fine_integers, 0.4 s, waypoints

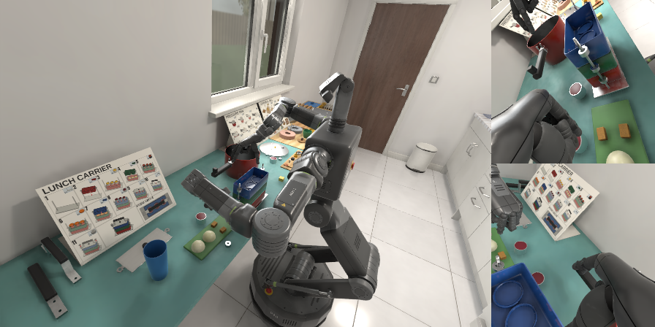R 353 131 224, -10 20 -98, 86 51 2, 96, tips 15 -12 123, 24 105 124, 6 107 126, -10 40 66, -21 39 60. L 340 403 123, -1 1 -100, -34 94 1, 0, tips 21 -44 80, 18 -48 125, 6 -44 75, -10 -40 66, -22 -39 60. Base. Camera -110 938 764, 43 -74 -51, -84 -54 9
35331,13125,22363,-14606,-25634,-1851,9600,1485,-1186,12275,2379,10544,12441,623,10688,12582,-1001,3981,6601,-2102,3941,5955,34004,40255,12327,5380,-30885,-99,0,2084,-4414,8017,1757,-4776,12456,597,-4383,7463,-1018,-4017,6601,-2223,-3859,5950,0,0,0

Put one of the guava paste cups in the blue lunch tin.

35050,13650,22410,-14631,-25684,-1812,9600,1489,-1198,12271,2380,10482,12450,618,10682,12587,-1006,3972,6590,-2152,3953,5904,33762,40713,12217,5374,-30901,-9,0,2081,-4423,8013,1759,-4759,12461,602,-4312,7435,-1041,-4053,6586,-2219,-3861,5943,-69,147,-8
